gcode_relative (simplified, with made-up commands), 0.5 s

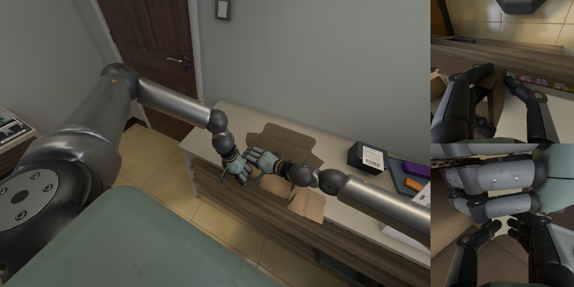R 525 110 887, 27 81 -52, -7 55 83, 9, tips 0 -10 142, 23 16 147, 0 16 147, -23 17 146. L 449 110 829, 9 -33 -94, 3 94 -33, 7, tips 0 12 144, 23 -23 147, 0 -13 147, -23 -22 143. Base. Head 30 50. Camera 117 38 1447, 56 32 -77, 50 -87 0

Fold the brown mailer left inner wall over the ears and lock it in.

T1 G91 G1 X0.0 Y0.1 Z11.4 A0.0 B0.0 C0.0 S53.2
T2 G91 G1 X-3.5 Y13.6 Z36.7 A0.0 B0.0 C0.0 S20.9
T2 M100 (thumb) 0.0 10.2 0.7
T2 M100 (index) 0.0 -7.6 -0.5
T2 M100 (middle) 0.0 -10.2 -0.2
T2 M100 (ring) 0.0 -8.6 1.9
